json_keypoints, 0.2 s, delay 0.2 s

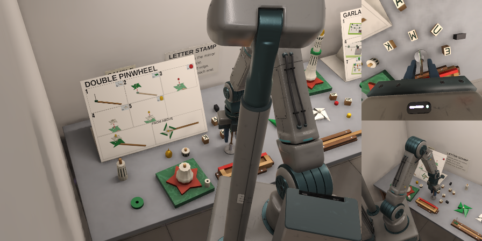R 406 206 62, 0 -1 -100, 30 -95 1, 30. Camera -605 160 1116, 70 16 -70, 22 -98 -1
{"arm": {"points": [405.5, 207.3, 181.9, 398.0, 230.1, 61.7, 413.1, 182.8, 62.1]}}

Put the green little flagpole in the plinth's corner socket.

{"arm": {"points": [404.9, 207.2, 175.9, 397.7, 230.2, 55.8, 412.8, 182.9, 56.1]}}
